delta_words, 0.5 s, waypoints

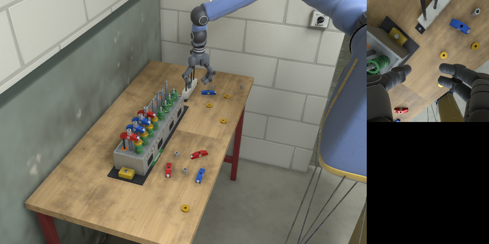R 81 1002 1687, 1 100 -1, 93 -1 36, 59, tips 0 -49 175, 15 32 161, -15 33 162. Base. Camera 1162, 0 60 80, 100 0 0

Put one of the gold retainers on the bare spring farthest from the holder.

R right 41 down 51 away 17 cw 2 close 21t500517486i500496499m500496499 B500500500
